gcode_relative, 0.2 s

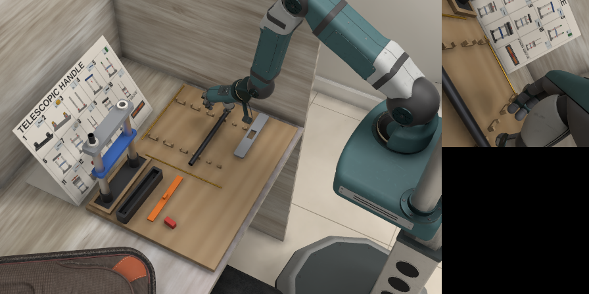R 600 -19 98, 19 -25 -95, 95 29 12, 32, tips 15 23 124, 21 70 125, 4 70 125. Base. Camera -82 989 1456, 34 -51 -79, -83 -56 1

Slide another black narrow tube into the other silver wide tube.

G91 G1 X-1.2 Y-18.4 Z-11.2 A3.1 B4.1 C-5.3 S31.8
